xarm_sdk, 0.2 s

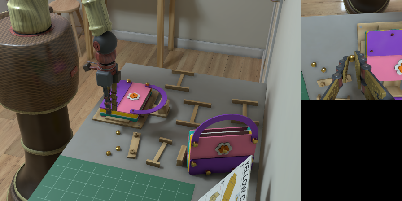R 439 -190 97, 0 0 -100, 1 100 0, 15. Base. Camera 926 -1307 973, -23 79 -57, 96 28 0
arm.set_servo_cartesian([439.2, -190.2, 97.3, -179.9, 0.0, 179.4])
arm.set_gripper_position(97)
base.move(0.0, 0.0, 0.0)

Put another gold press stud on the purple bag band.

arm.set_servo_cartesian([417.2, -144.7, 100.5, -180.4, -0.2, 179.4])
arm.set_gripper_position(0)
base.move(0.1, -0.1, 0.0)
